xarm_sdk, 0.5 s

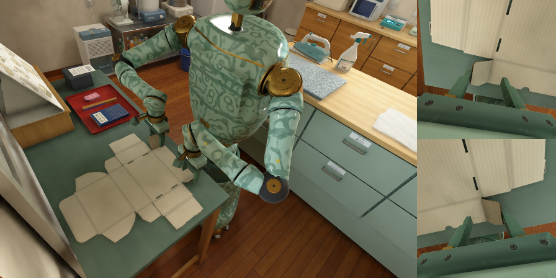R 332 -97 50, 0 -2 -100, -1 -100 2, 60. L 333 126 51, 2 1 -100, -1 -100 -2, 60. Base. Camera 712 505 785, -54 -45 -71, -73 68 12
right.set_servo_cartesian([332.3, -97.2, 50.1, 179.1, 0.1, -0.4])
right.set_gripper_position(462)
left.set_servo_cartesian([333.1, 126.4, 50.5, -179.1, -1.3, -0.7])
left.set_gripper_position(466)
base.move(0.0, 0.0, 0.0)

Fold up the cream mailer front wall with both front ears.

right.set_servo_cartesian([332.1, -52.3, 59.2, 187.5, 0.3, -0.4])
right.set_gripper_position(286)
left.set_servo_cartesian([333.6, 80.0, 59.9, -187.4, -1.1, -0.5])
left.set_gripper_position(282)
base.move(0.1, 0.0, 0.0)
